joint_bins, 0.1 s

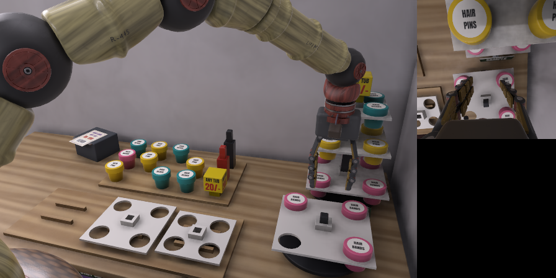R joints 32 42 20 58 0 59 -38, 668 -406 141, 1 -1 -100, 10 -99 1, 68. Torso joints 259. Base. Camera -122 -487 618, 80 42 -43, 45 -89 -4

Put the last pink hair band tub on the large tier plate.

122 122 131 135 128 124 134 132 128 128 128 128
